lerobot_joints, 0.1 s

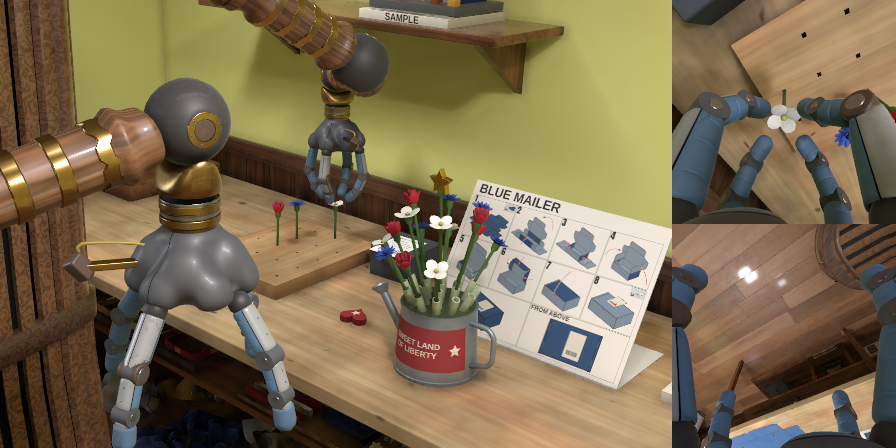R joints 66 61 -97 130 62 -103 -27, 497 -232 327, 0 0 -100, 0 100 0, 195, tips 0 -110 179, 109 0 179, 0 109 179, -109 0 179. L joints 58 58 89 69 -60 -81 -34, 23 915 147, 2 -2 -100, 10 -99 2, 47, tips 0 33 179, 33 0 179, 0 -33 179, -33 0 179. Torso joints 581. Camera 1037 -911 816, -46 82 -34, 87 49 2
{"right_j1.pos": 66.0, "right_j2.pos": 60.5, "right_j3.pos": -97.4, "right_j4.pos": 130.0, "right_j5.pos": 62.5, "right_j6.pos": -103.3, "right_j7.pos": -27.3, "right_grip.pos": 100, "right_thumb_x.pos": 0.0, "right_thumb_y.pos": -109.6, "right_thumb_z.pos": 178.9, "right_index_x.pos": 109.4, "right_index_y.pos": 0.0, "right_index_z.pos": 179.0, "right_middle_x.pos": 0.0, "right_middle_y.pos": 109.4, "right_middle_z.pos": 179.0, "right_ring_x.pos": -109.4, "right_ring_y.pos": 0.0, "right_ring_z.pos": 179.0, "left_j1.pos": 58.2, "left_j2.pos": 58.4, "left_j3.pos": 89.3, "left_j4.pos": 69.0, "left_j5.pos": -59.9, "left_j6.pos": -81.3, "left_j7.pos": -34.2, "left_grip.pos": 24, "left_thumb_x.pos": 0.0, "left_thumb_y.pos": 33.3, "left_thumb_z.pos": 179.0, "left_index_x.pos": 33.2, "left_index_y.pos": -0.3, "left_index_z.pos": 179.1, "left_middle_x.pos": -0.3, "left_middle_y.pos": -33.1, "left_middle_z.pos": 179.1, "left_ring_x.pos": -33.2, "left_ring_y.pos": 0.5, "left_ring_z.pos": 179.3, "t1.pos": 581.0}

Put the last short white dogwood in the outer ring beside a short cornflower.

{"right_j1.pos": 66.0, "right_j2.pos": 60.5, "right_j3.pos": -97.4, "right_j4.pos": 130.0, "right_j5.pos": 62.5, "right_j6.pos": -103.4, "right_j7.pos": -27.3, "right_grip.pos": 100, "right_thumb_x.pos": 0.0, "right_thumb_y.pos": -109.6, "right_thumb_z.pos": 178.9, "right_index_x.pos": 109.4, "right_index_y.pos": 0.0, "right_index_z.pos": 179.0, "right_middle_x.pos": 0.0, "right_middle_y.pos": 109.4, "right_middle_z.pos": 179.0, "right_ring_x.pos": -109.4, "right_ring_y.pos": 0.0, "right_ring_z.pos": 179.0, "left_j1.pos": 59.0, "left_j2.pos": 56.6, "left_j3.pos": 89.5, "left_j4.pos": 66.1, "left_j5.pos": -58.6, "left_j6.pos": -79.0, "left_j7.pos": -32.9, "left_grip.pos": 23, "left_thumb_x.pos": 0.0, "left_thumb_y.pos": 32.5, "left_thumb_z.pos": 179.0, "left_index_x.pos": 31.2, "left_index_y.pos": -0.3, "left_index_z.pos": 179.1, "left_middle_x.pos": -0.3, "left_middle_y.pos": -31.2, "left_middle_z.pos": 179.1, "left_ring_x.pos": -31.2, "left_ring_y.pos": 0.5, "left_ring_z.pos": 179.3, "t1.pos": 581.0}
